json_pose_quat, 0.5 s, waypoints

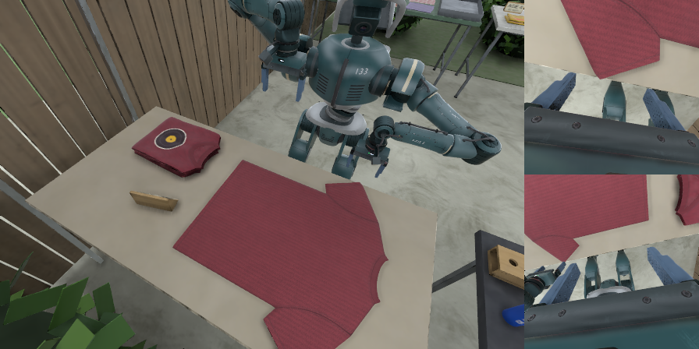R 401 -124 1243, 0 0 -100, 0 -100 0, 103. L 278 200 937, -1 0 -100, -1 -100 0, 103. Base. Camera 1038 135 1661, -57 -29 -77, -47 88 2
{"right": {"position": [0.401, -0.124, 1.243], "rotation": [0.000, -1.000, 0.000, -0.001], "gripper": 0.103}, "left": {"position": [0.278, 0.200, 0.937], "rotation": [0.001, -1.000, 0.003, 0.005], "gripper": 0.103}, "base": [0.000, 0.000, 0.000]}

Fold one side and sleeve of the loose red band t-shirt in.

{"right": {"position": [0.391, -0.197, 1.152], "rotation": [0.003, -1.000, 0.000, 0.002], "gripper": 0.085}, "left": {"position": [0.275, 0.201, 0.914], "rotation": [0.001, -1.000, 0.002, 0.005], "gripper": 0.089}}
